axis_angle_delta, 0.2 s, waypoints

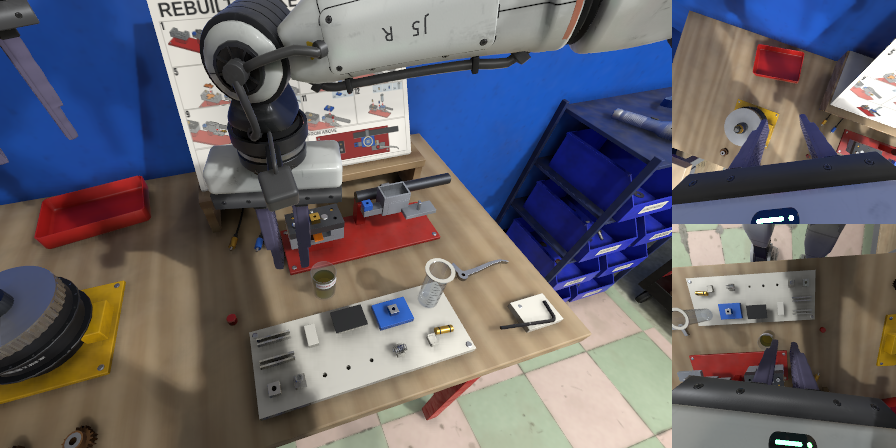R 402 60 136, 0 0 -100, -8 100 0, 22. L 455 341 286, 18 18 -97, 70 -71 0, 58. Base. Head 0 48. Camera 149 0 482, 67 0 -74, 0 -100 0

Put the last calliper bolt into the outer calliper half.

right position: -1.7 -0.1 -0.3; rotation: 0.00 0.00 1.00 19.5
left position: 0.0 0.0 0.0
base: 0.0 0.0 0.0
head: -0.1 0.0
